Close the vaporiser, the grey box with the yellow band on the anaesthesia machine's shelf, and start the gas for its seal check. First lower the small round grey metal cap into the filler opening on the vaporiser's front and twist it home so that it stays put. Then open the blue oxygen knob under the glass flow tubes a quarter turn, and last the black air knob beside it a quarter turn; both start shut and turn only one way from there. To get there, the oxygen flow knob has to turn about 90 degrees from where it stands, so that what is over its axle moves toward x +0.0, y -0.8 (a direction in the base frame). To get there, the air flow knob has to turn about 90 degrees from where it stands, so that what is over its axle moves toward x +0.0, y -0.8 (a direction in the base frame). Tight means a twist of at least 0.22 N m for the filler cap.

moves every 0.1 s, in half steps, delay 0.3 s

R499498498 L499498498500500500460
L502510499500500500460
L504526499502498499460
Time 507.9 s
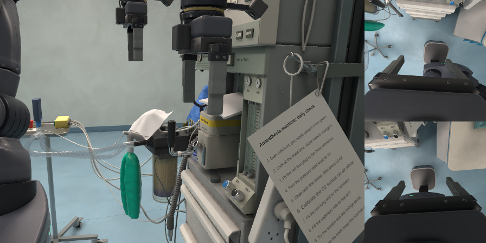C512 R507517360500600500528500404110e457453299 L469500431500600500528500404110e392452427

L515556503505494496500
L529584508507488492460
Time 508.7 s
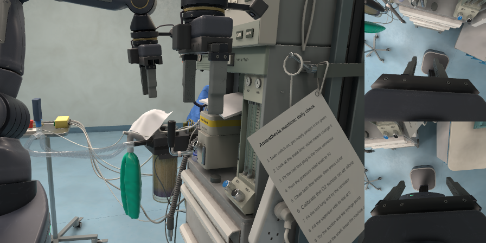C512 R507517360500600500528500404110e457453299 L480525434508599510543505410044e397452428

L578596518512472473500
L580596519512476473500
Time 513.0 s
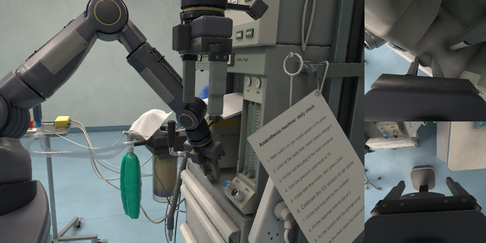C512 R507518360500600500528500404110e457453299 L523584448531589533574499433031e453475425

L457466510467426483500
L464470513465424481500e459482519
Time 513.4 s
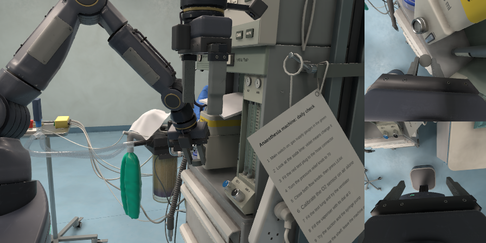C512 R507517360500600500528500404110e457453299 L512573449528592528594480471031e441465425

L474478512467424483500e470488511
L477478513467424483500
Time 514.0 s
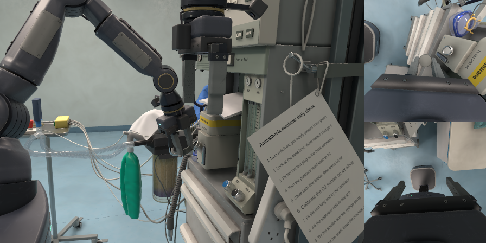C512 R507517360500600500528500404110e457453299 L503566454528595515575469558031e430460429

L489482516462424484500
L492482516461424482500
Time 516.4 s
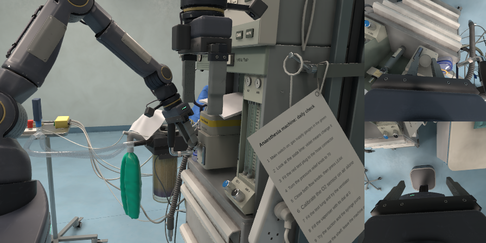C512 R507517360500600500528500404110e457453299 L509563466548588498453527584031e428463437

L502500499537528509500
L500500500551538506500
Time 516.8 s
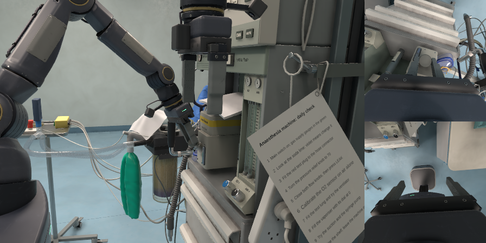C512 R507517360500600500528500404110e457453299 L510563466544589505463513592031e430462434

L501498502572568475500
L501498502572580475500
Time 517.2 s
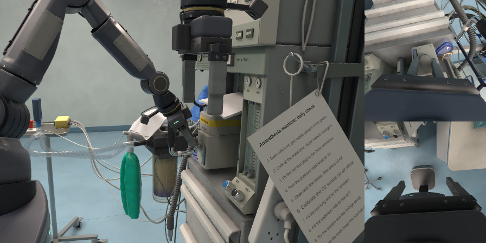C512 R507517359500600500528500404110e457453299 L510563466555579528495470595032e431459426

L499498498573570512500
L500500500577566521500e524500476
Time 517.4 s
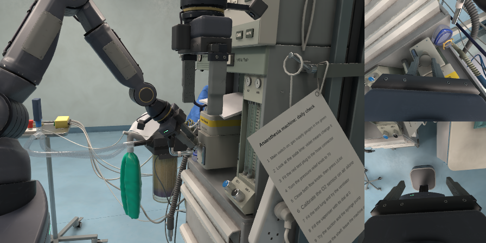C512 R507517360500600500528500404110e457453299 L510563466569566528518447583032e428460431

R498498497 L500498500581564523500
L498498501582564525500
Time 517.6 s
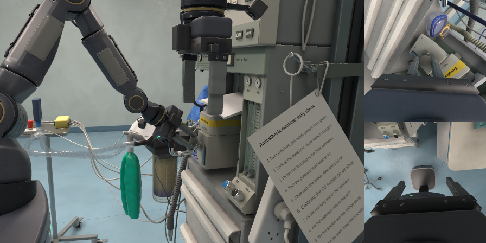C512 R507518360500600500528500404110e457453299 L510563466576560524538429559031e426461436

L498498501580562524500
L498498501578560523500
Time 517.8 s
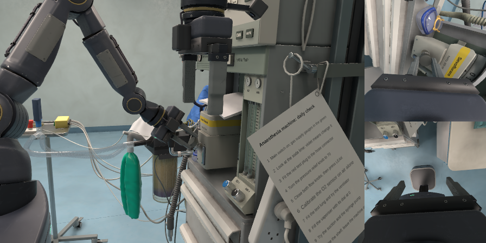C512 R507518360500600500528500404110e457453299 L510563466577560523554420527031e428461434

L498498501581562523500e538504458
L498498501581562523500
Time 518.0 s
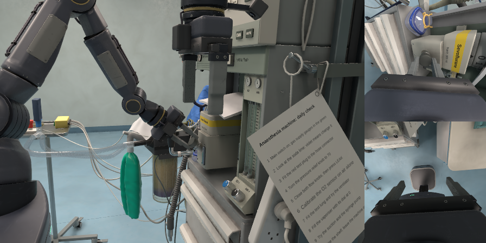C512 R507517360500600500528500404110e457454299 L510564466577560522563423492031e431461430

L501496502581562523500
L501496502578560523500e539512452
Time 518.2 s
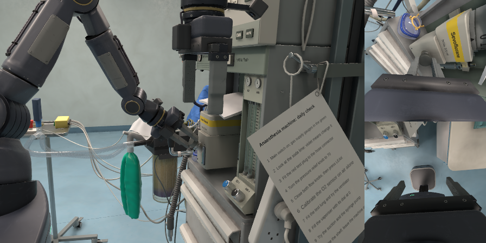C512 R507517360500600500528500404110e457454299 L510564466577560522563435457031e434461427

L501496502580560521500
L501496502580560521500
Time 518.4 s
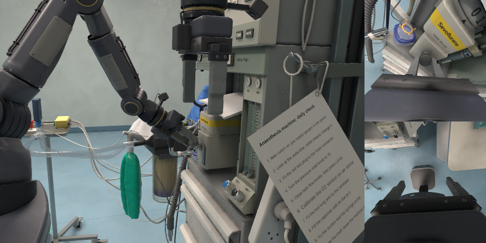C512 R507517360500600500528500404110e457453299 L510564466577560522555457428031e438462422

L501496502581562523500e545524447
L500496500578560523500
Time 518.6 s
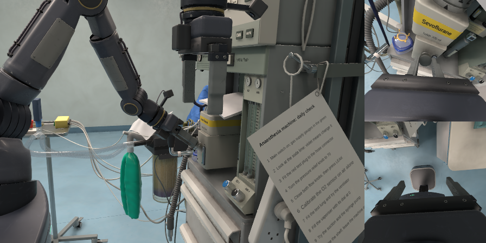C512 R507517360500600500528500404110e457453299 L510564466577560522539484409031e441463417

L502496499578560523500e548534445
L502496499578560523500
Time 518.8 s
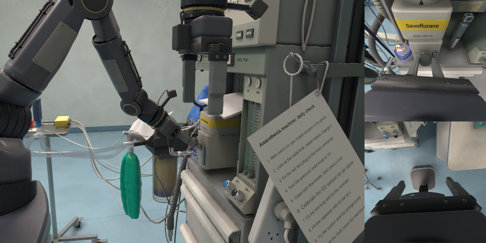C512 R507517360500600500528500404110e457453299 L510564466577560523518514403031e446464412

L502496499580562521500
L502496499581562523500e544548448
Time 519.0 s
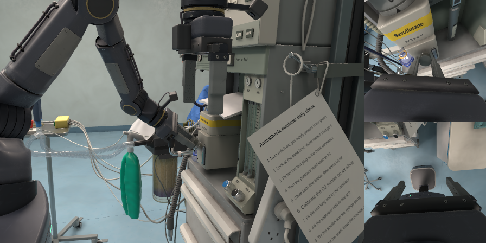C512 R507517360500600500528500404110e457453299 L510564467577560523494541409031e450467407

L502496499580562521500
L502496499574558521500e540554454
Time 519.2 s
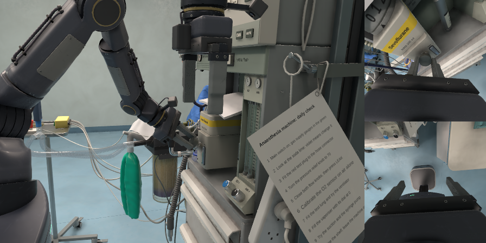C512 R507517360500600500528500404110e457453299 L510564467576560523472563427031e455470402

L500498500565550518500
L500498500551538514500
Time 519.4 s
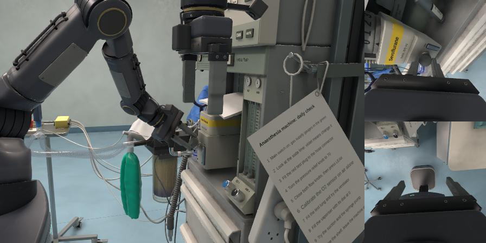C512 R507517360500600500528500404110e457453299 L510564467576560523453576456032e459475397

L500496503537528509500
L496494501522516506500
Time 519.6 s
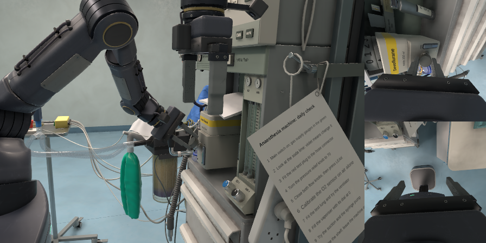C512 R507517359500600500528500404110e457453299 L510564466577560522441580486032e463480392

L493492501
hold
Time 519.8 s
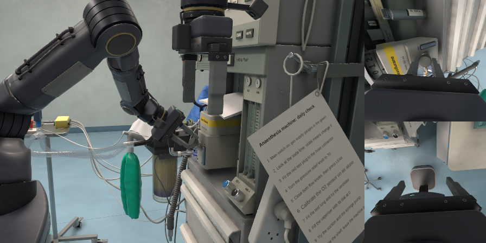C512 R507517360500600500528500404110e457453299 L510564466577560523437578505032e465484389

hold
L497494500515510503500
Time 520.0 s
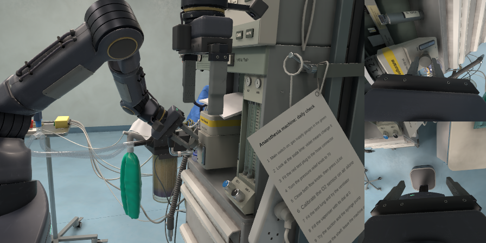C512 R507518360500600500528500404110e457453299 L510564466577560522436576513032e466485388

L500496500528520506500e515528486
L500496500522516506500
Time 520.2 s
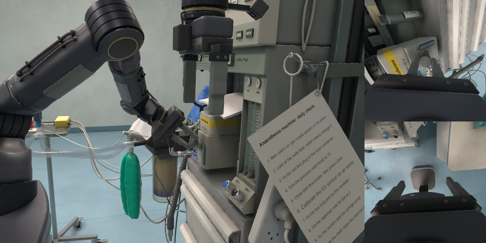C512 R507518360500600500528500404110e457453299 L510564466577560522436576513031e466485388

hold
hold
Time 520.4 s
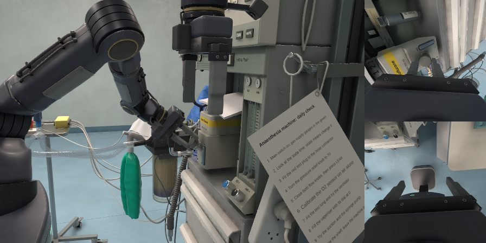C512 R507517360500600500528500404110e457453299 L510564466576560523436574520032e466486387

L501496502502502499511
hold
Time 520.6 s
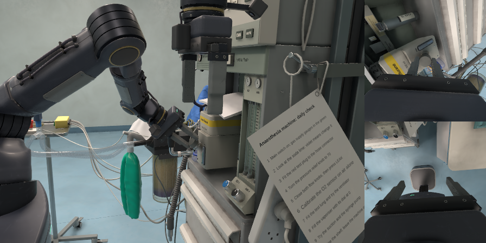C512 R507517360500600500528500404110e457453299 L510564466576560523436571527031e467488386

hold
hold
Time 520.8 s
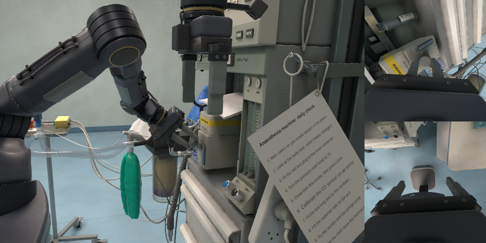C512 R507517360500600500528500404110e457453299 L510564466576560523436571527031e468488386

hold
hold
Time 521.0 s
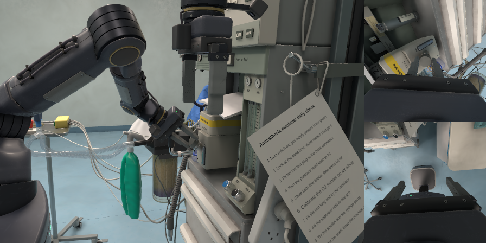C512 R507517360500600500528500404110e457453299 L510564466577560522436571528031e468488386

L494498499500500500496
L485490494
